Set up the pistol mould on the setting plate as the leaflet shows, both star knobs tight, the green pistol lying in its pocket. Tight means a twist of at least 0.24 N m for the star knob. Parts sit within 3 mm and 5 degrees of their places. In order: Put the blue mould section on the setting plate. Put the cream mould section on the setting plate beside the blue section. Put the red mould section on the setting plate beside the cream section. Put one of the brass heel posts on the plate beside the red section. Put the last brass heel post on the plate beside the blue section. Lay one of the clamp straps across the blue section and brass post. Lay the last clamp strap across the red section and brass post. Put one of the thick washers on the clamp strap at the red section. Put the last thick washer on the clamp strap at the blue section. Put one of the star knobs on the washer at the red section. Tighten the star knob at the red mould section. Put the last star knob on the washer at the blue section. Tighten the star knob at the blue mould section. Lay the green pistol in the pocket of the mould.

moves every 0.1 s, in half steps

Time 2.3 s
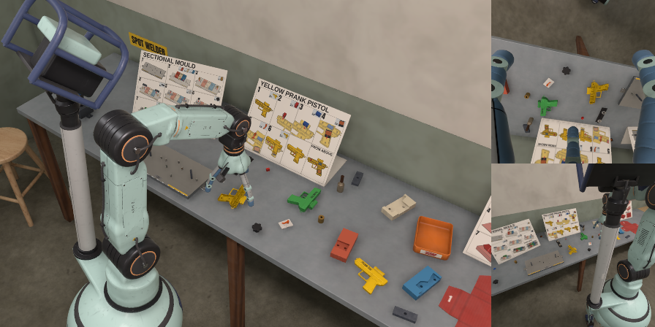C543 R491775522501600500442500581142t500418647i571541647m429541647e430681468

hold
Rt500498499i502501499m498501499
Rt500490495i509505495m491505495
Rt500481488i517510489m483510489
Rt500477483i521512484m479512484
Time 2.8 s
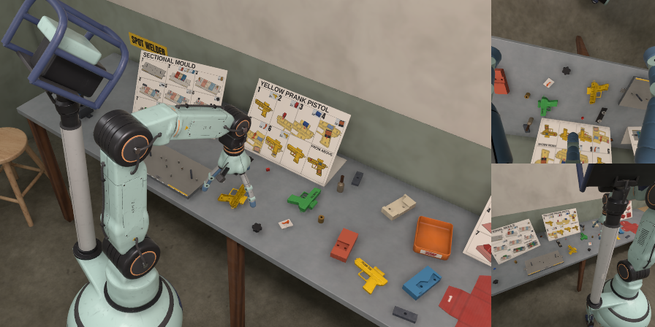C543 R491775522501600500442500581142t500404639i582547640m418547640e430681468

Rt500483485i517510486m483510486
hold
Rt500497497
hold
Rt500502502i499500501m501500501
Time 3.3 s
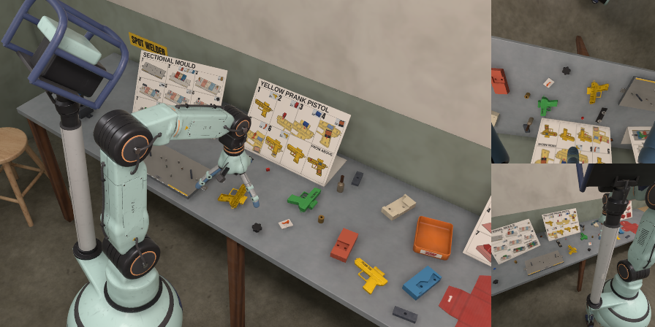C543 R491775522501600500442500581142t500391627i595555629m404555629e430681468

R509508487500510500500t500512510i488493508m512493508
R524520468500524500500t500512510
R541536448500542500500t500513510i490494507m510494507
R556548429500556500500t500512508i491495507m509495507
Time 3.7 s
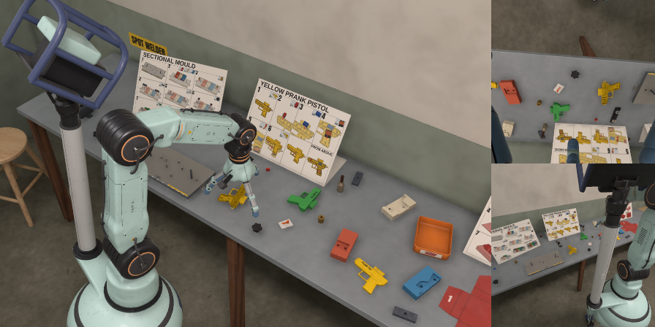C543 R496779516500600500458500591142t500404638i584549636m416549636e432681469

R563552419500564500500t500511508i490494508m510494508
R565554416499566499500t500510506i490494507m510494507
R567556414499568499500t500509504i490494506m510494506
R567556414499568499500t500509501i490494503m510494503
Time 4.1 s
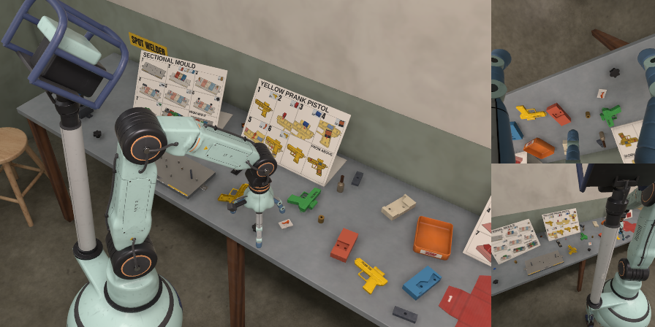C543 R510791498500600501506499600142t500417646i573542645m427542645e441683472

R568558413499570499500i491495502m509495502
R567558414499568499500t500503500i489493501m512493501
R567556414499568499500t500502500i490494500m511494500
R565556416499566499500t500508500i490494500m510494500
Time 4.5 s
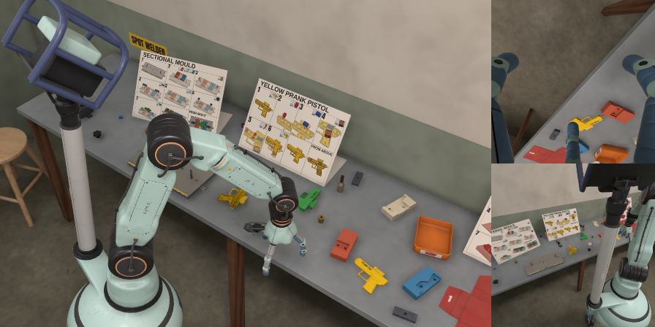C543 R525804478499600501556499583126t500424647i560534647m441534647e457688472

R565556416499566499500t500510500i492496500m503498500
R564554417497566500500t500510500i496498500m504498500
R554546430496556499500t500508500i497499500m503498500
R541534451497540497500t500500501i494497500m506497500
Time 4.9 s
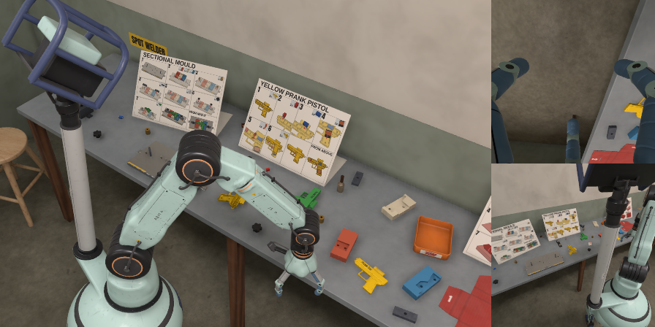C543 R538816461499600500587501549108t500436647i553531647m446531647e473696467

R523518472500522497500t500513501i477487498m523487499
R510506490499510499500t500503500i501500500m500500499
R501502499499502499500t500506499i498499500m503498500
Rt500496499i512507500m489506500
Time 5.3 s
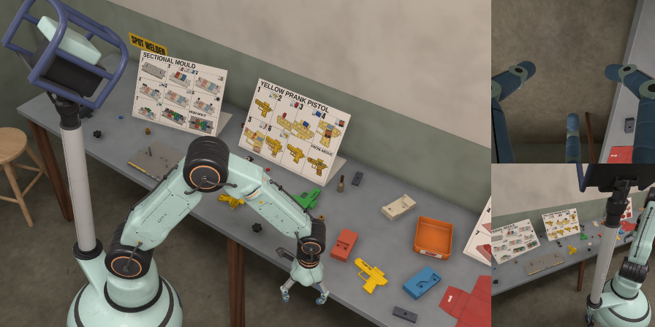C543 R541818457500600500592500539092t500442647i545526647m455526647e476698465

R500500500
hold
R500504500t500499500
R499520499i501500500e499520501
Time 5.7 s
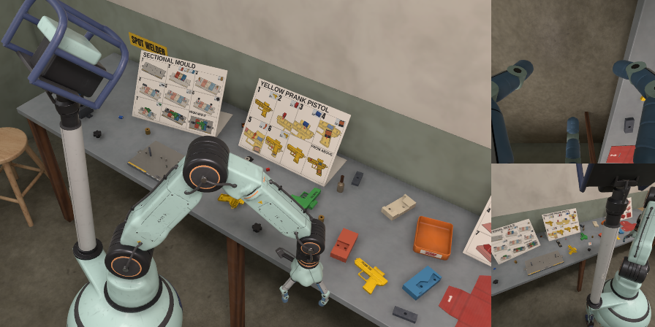C543 R541818457500600500592500539103t500440647i552530647m449530647e476698465

R497534497e496540502
R496536499e492546503
R501522501e493536502
Re496518502
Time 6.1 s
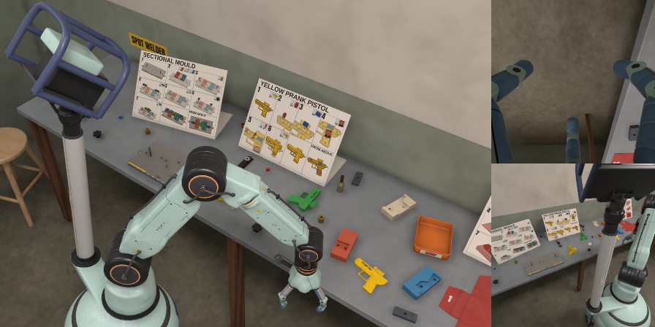C543 R541826457500600500592500539104t500440647i552530647m448530647e475707466

R504502504
hold
hold
hold
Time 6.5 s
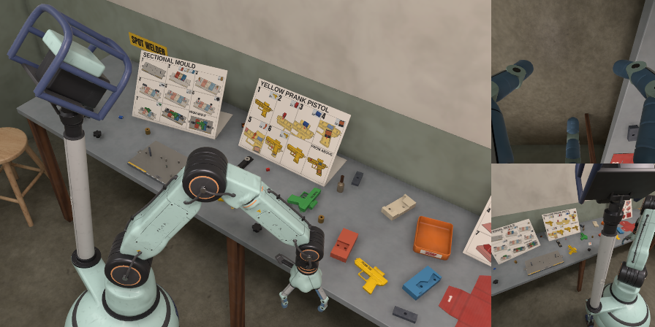C543 R541826458500600500592500539104t500440647i552530647m448530647e475707466

hold
B504497507
B511492522
B520486540
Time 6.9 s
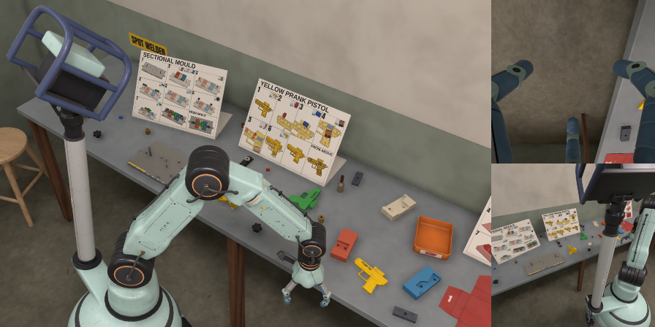C543 R545825463501600500590499543104t500440647i552530647m448530647e477707467

B527481554
R506502500 B532478562
B533477564
B530479558
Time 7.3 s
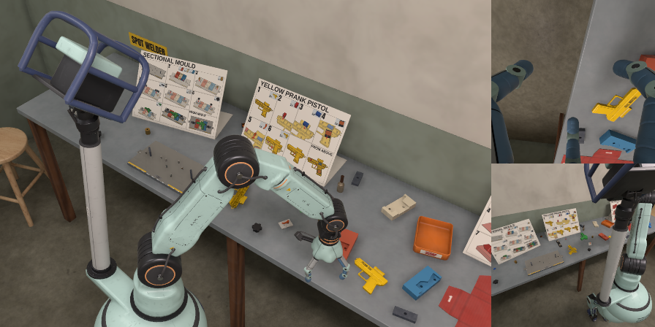C543 R561826485500600500581500559104t500440647i552530647m448530647e492707477

B525482550
B518488536
B508495517
B504497504
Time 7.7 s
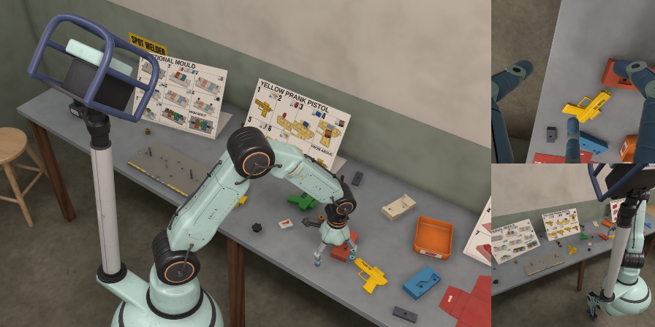C543 R566826498500600500575500566104t500440647i552530647m448530647e501707485

B506494498
B513487499
B520480500
B527474500
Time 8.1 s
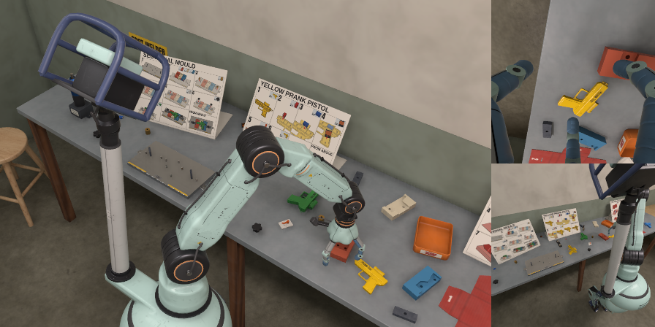C543 R575826499501600500575500566104t500440647i552530647m448530647e508707486

B531470500
B534467500
B536466500
B535467500
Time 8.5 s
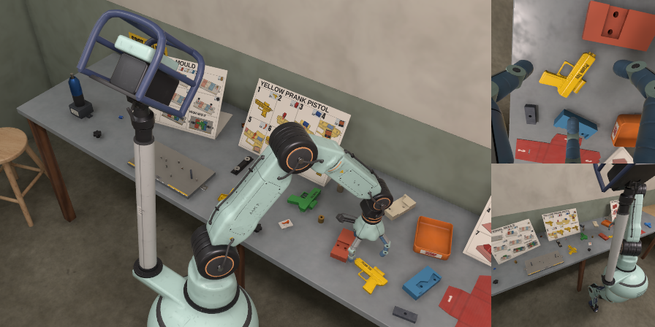C543 R596826503500600500575500566104t500440647i552530647m448530647e528707489

B533468501
B532470501
B529473500
B523478499
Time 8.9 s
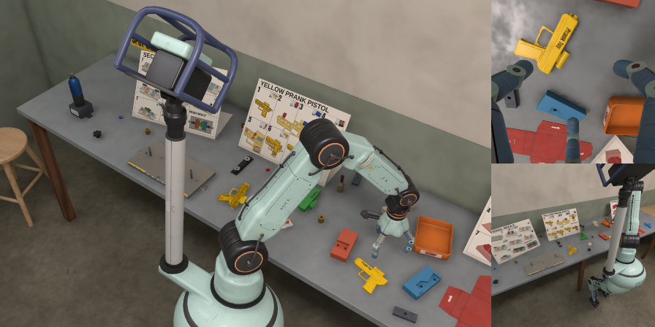C543 R615826506500600500575500566104t500440647i552530647m448530647e547707493

B517483500
B511489500
hold
hold
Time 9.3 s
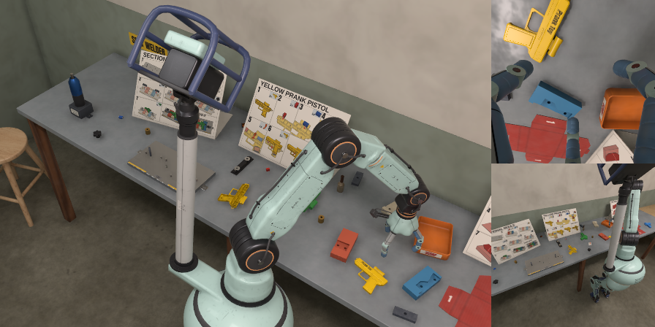C543 R620826507500600500575500566104t500440647i552530647m448530647e555707494

hold
hold
hold
R519506485500516500500
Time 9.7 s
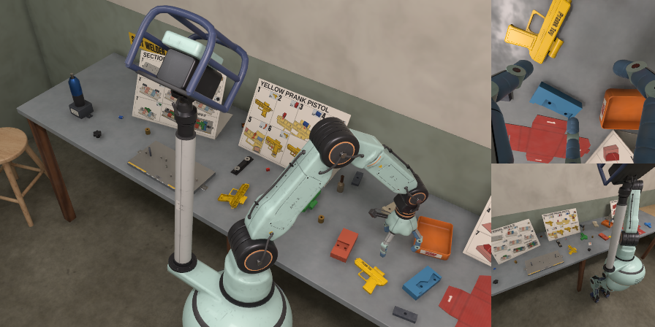C543 R620826507500600500576500565104t500440647i552530647m448530647e554707494

R540510469500532500500
R562516451500548500500
R576522440500560500500
R576532440500560500500
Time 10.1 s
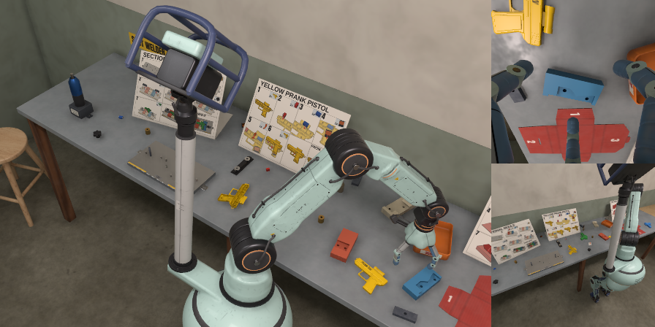C543 R634830495500600500595500531104t500440647i552530647m448530647e564714491

R565540448500552500500
R540546469500534500500
R515544490
R501526499
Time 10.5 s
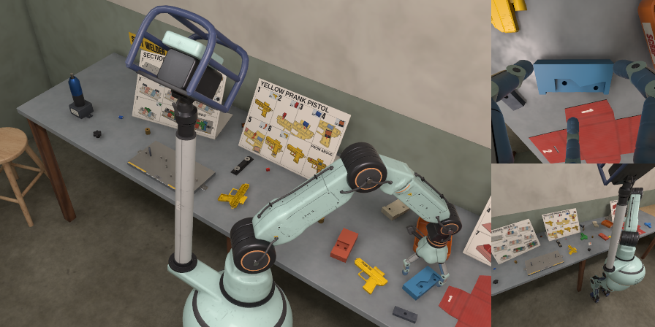C543 R642839490499600500599501511104t500440647i552530647m448530647e573722488

hold
hold
hold
R500518503499500499500
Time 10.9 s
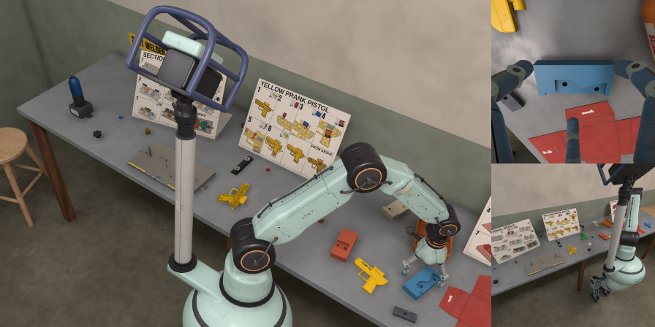C543 R642840490500600500599500512104t500440647i552530647m448530647e574723488

R502538504
R502544504
R501542501
R500538500
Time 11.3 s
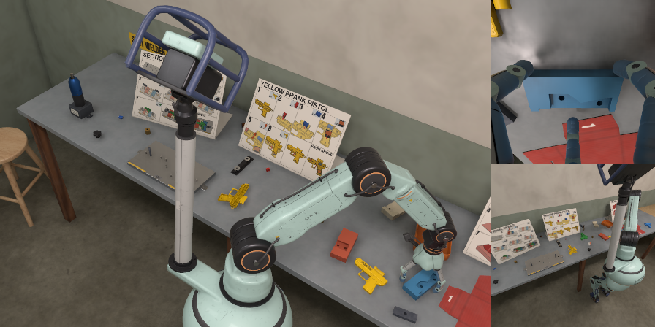C543 R642849490500600500599500512104t500440647i552530647m448530647e577727488

R500530500
R499518499
hold
hold
hold
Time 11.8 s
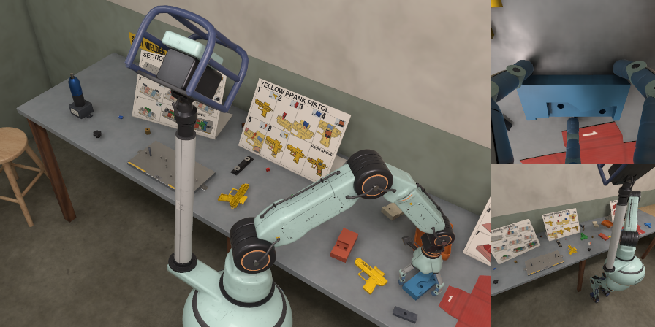C543 R642852490500600500599500512104t500440647i552530647m448530647e579730489

Rt500512500i490494500m510494500
hold
Rt500510500i490494500m510494500
Rt500505500i490494500m510494500
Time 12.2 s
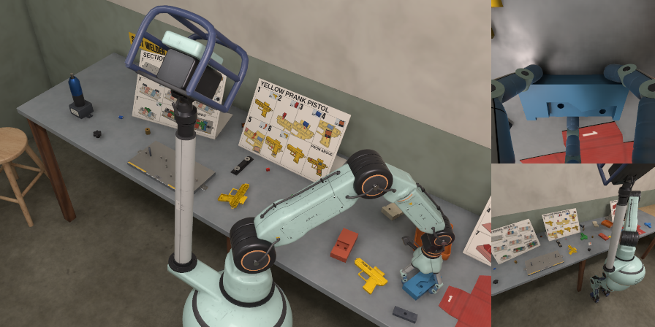C543 R642852490500600500599500512081t500451647i542524647m458524647e579730489

Ri490495500m510495500
Rt500495499i496499499m504498499
Rt500500499i493498498m509495498
Rt500505499i488495497m514492496
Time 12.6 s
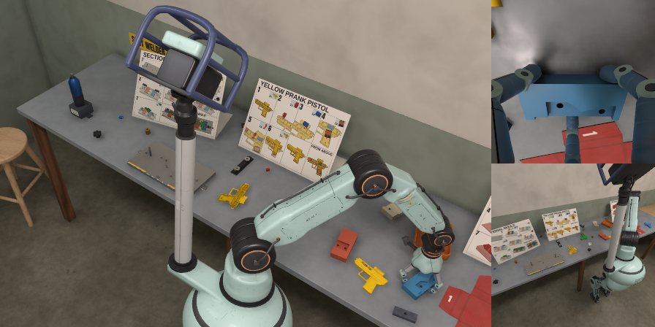C543 R642852490500600500599500512077t500450646i539521646m460522647e579730489

Ri487494498m514493497
hold
hold
Rt500504500
Ri489498498
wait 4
R500494500i489499498
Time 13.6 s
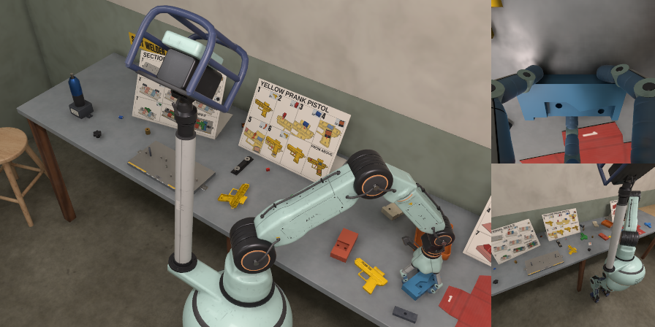C543 R642852490500600500599500512074t500452646i538518646m460521646e579730489

R500486500
R500464500
R499438501i488499498
R492410503500496500500
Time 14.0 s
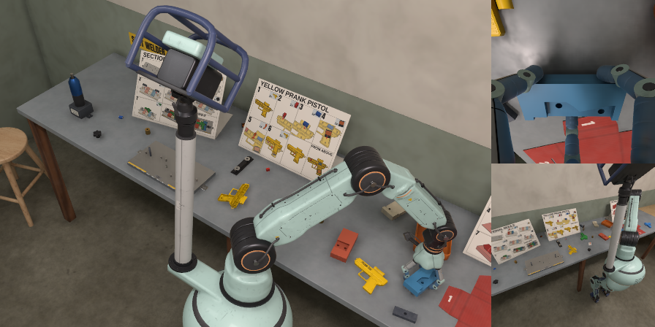C543 R642845490500600500599500512074t500452646i538518646m460521646e576725488

R481392512500490500500
R449410531500476500500
R418440552500462500500i489497498
R399470561499452501500
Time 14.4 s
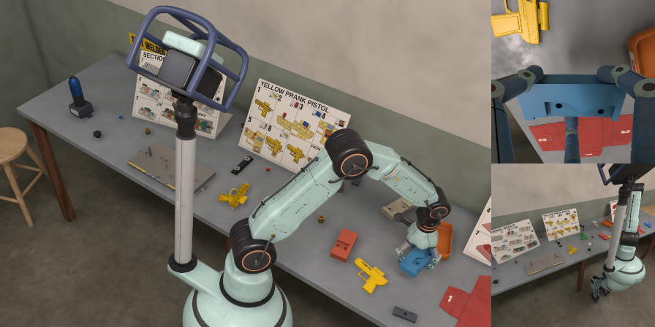C543 R631826497501600500596499529074t500452646i538518646m460521646e561711490

R394492563499448501500
R389500566500446503500
R389502566500448503500
R389502566500448503500i489498498
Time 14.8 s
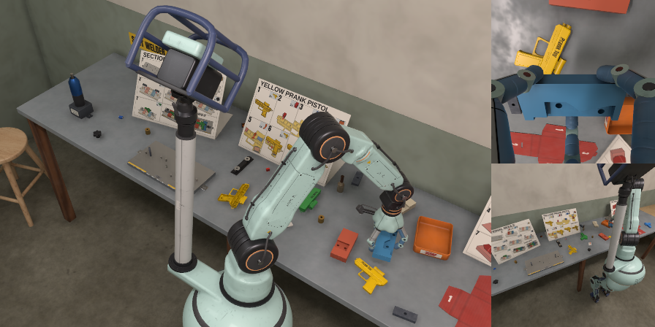C543 R607825511501600499577499564074t500452646i538518646m460521646e546702495

R392502566501448501500
R392502566501448501500
R392502566500448503500
R390502567500448503500
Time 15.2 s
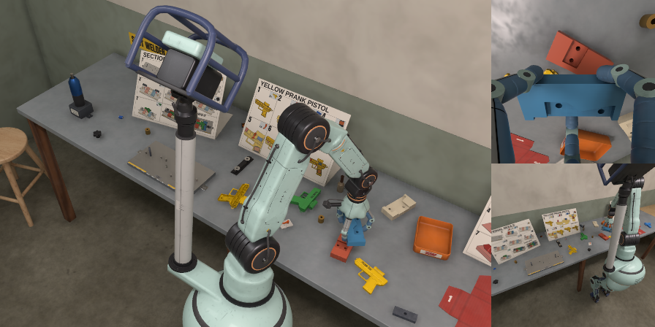C543 R583826526501600500546500589074t500452646i538518646m460521646e533698498

R390502567501448501500
R393502564501448501500
R390502564500446503500
R390504567500448503500
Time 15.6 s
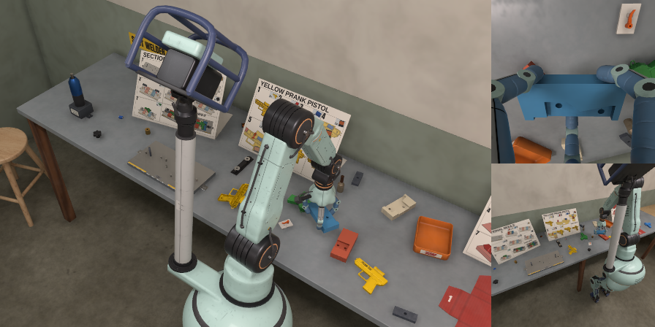C543 R559827540501600499507501600074t500452646i538518646m460521646e524695499

R392502569501448501500
R390502567501448501500
R392502566500448503500
R392504566500448503500
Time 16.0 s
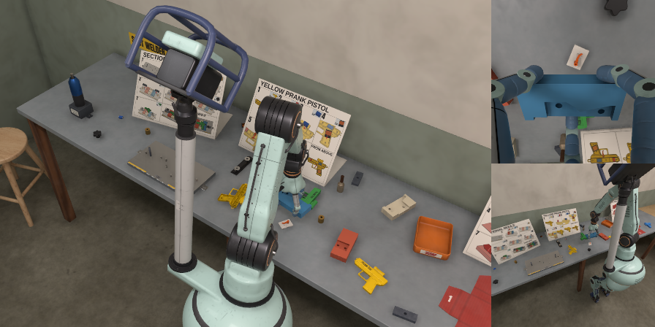C543 R535827555502600499468501595074t500452646i538518646m460521646e519696504

R393504567502448504500
R393502567502450504500
R392502566500448503500i489499498
R389504569501446501500
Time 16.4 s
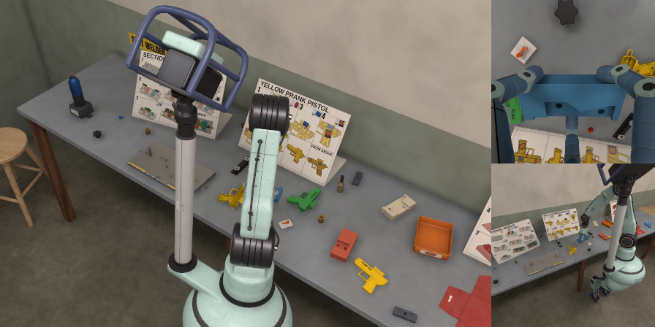C543 R511828569501600499433501575074t500452646i538518646m460521646e513699513

R392504569501448501500
R392504569500448503500
R389504569500448503500
R390504567500448503500
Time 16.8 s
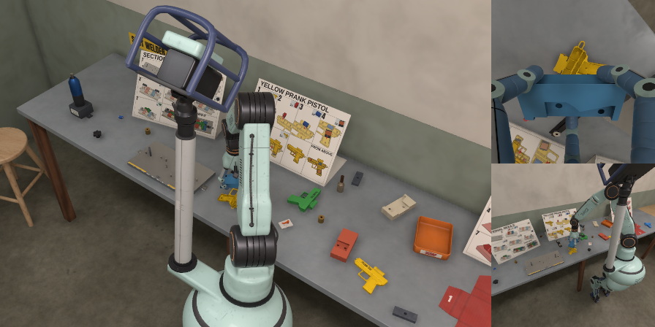C543 R487829584501600499410502543074t500452646i538518646m460521646e503705525

R390502567501448501500
R392502566501450501500
R390504567500448503500
R392504569500448503500
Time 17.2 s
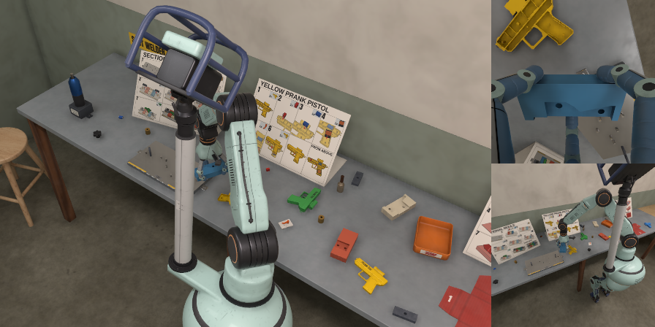C543 R463829598501600499400501504074t500452646i538518646m460521646e491715535

R390504567501448501500
R393508564503450503500m514494498
R403516560503454503500
R436528542501470501500
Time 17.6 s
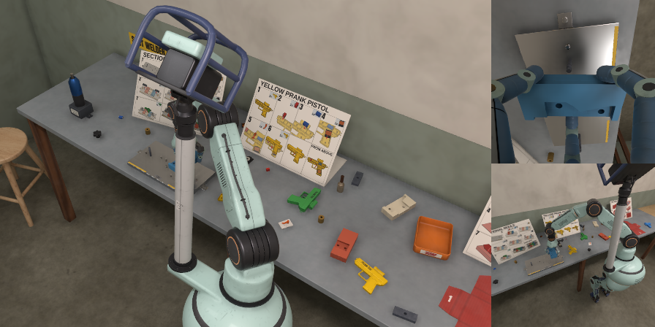C543 R440831612501600499406501467074t500452646i537518646m460521646e477729545

R470536521501484501500i489499498
R490524507
hold
R501500499
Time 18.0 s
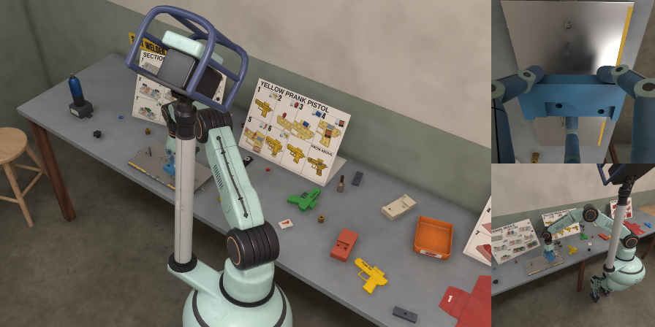C543 R436836615501600500408501460074t500452646i537518646m460521646e474735547

hold
R501502501
R503514503
R503528503503500500500
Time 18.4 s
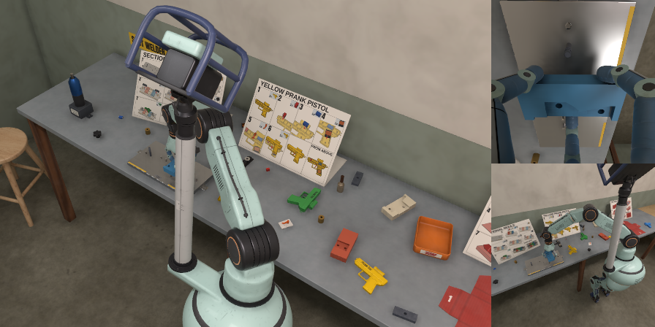C543 R436838615500600500408500460074t500452646i537518646m460521646e474736548

R504536504503502500500
R506532503
R503516503
R500504500
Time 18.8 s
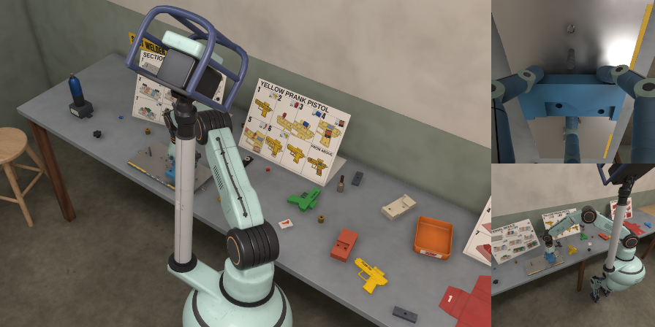C543 R437845616501600501408501461074t500452646i537518646m460521646e473739549

hold
hold
hold
R500500500501500499500
R499502501
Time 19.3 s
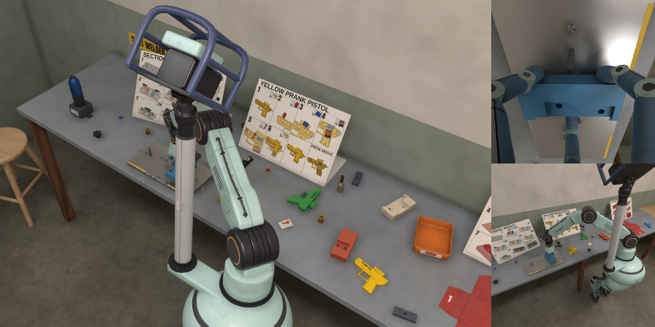C543 R437845616501600502408502461074t500452646i537518646m460521646e473739549

R497506500
R500508500
R500510500
R500510500m514493497
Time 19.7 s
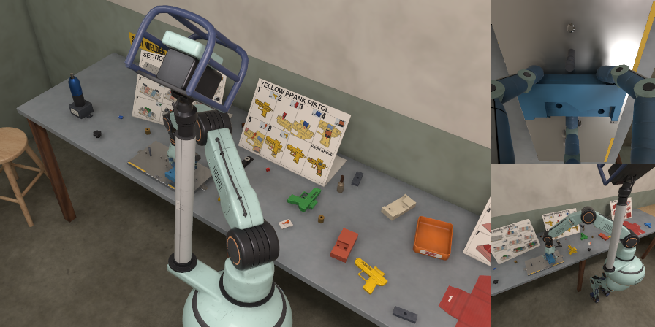C543 R436847616501600502408502461074t500452646i537518646m460521647e473740550

R500510500
R501510499i489497498m514494497
R501506499
hold
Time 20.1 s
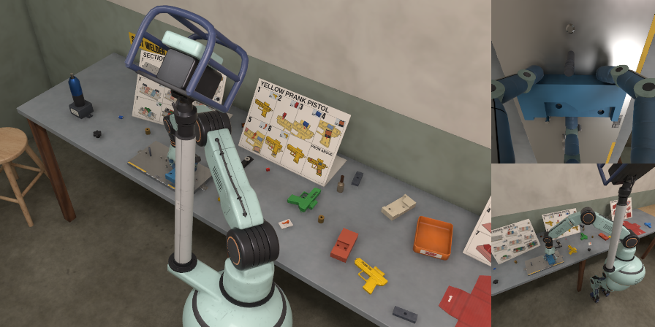C543 R436849616501600502408502461073t500452646i537517646m460521646e473741550

R500502500
hold
R500498500
hold
R500500500
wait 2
Rt500502500i495499499m507497499
Rt500501500i499500500m500500501
Rt500498500i502501500m498501500
Rt500496500i504502500m497502500
Rt500491500i511508501m493505500
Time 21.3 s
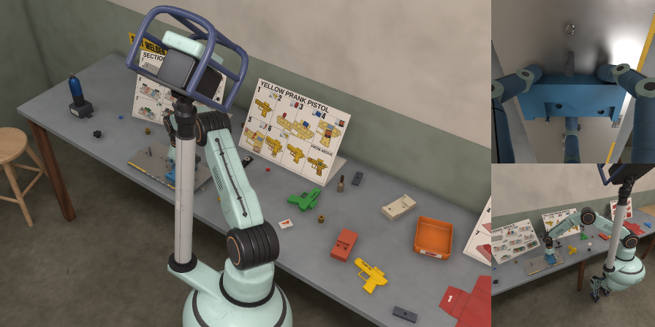C543 R436848616501600502408502461080t500449647i540518646m456522647e473741550

Rt500492500i510509501m494505500
Rt500497500i506507500m497504500
Rt500501500
Ri500502500
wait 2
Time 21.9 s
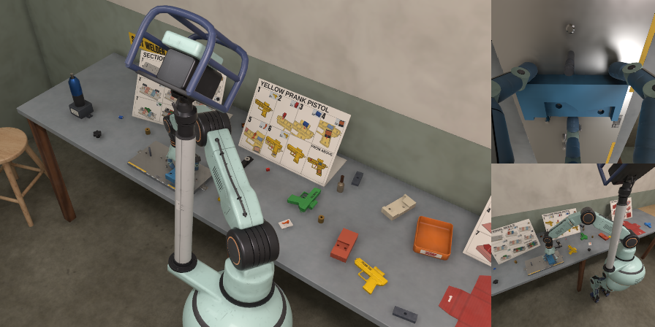C543 R436848616501600502408502461094t500445647i548527647m452527647e473741550

hold
R500472500
R503440500
R517412497
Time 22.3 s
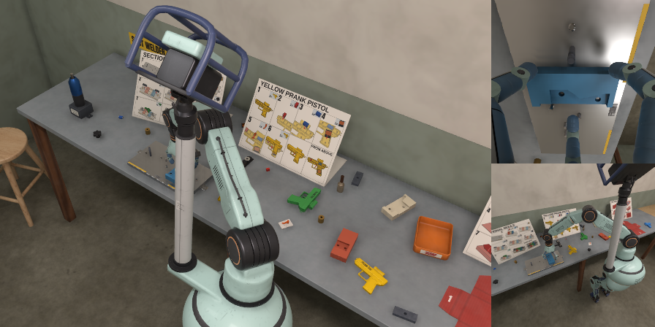C543 R437840616501600502408502461094t500445647i548528647m452527647e473737549

R538404492500500500500t500494500i505503500m495504500
R576422486t500482500i516509500m484510500
R607456480t500474499i525514498m475515498
R621476479t500472494i525515494m475514494
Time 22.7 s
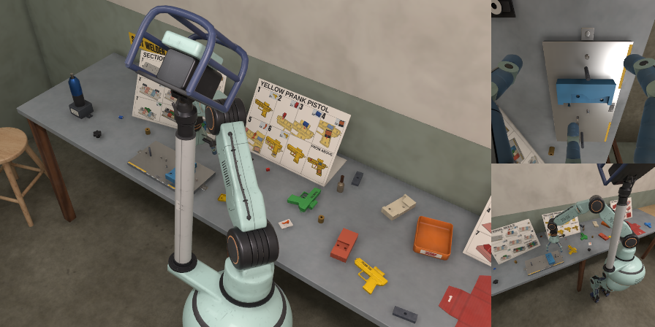C543 R455825612501600503408502461139t500423646i567539646m433539646e484723542

R627486479m484509494
R628492478t500493497
R625492478t500497499
R625490478t500498499
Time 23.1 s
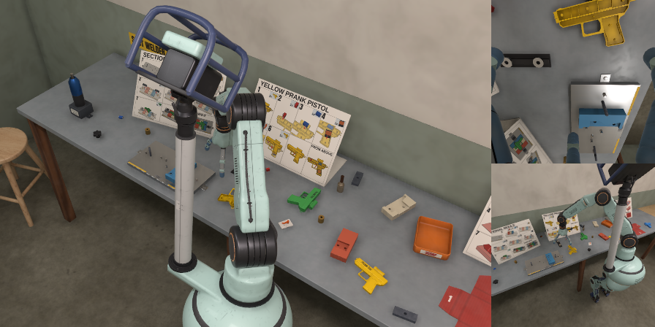C543 R484823607501600502408501461142t500410642i578546641m422545641e499714536

R622492478500502500500
R624494479500514500500
R628494478501530501500
R624496476504552504500
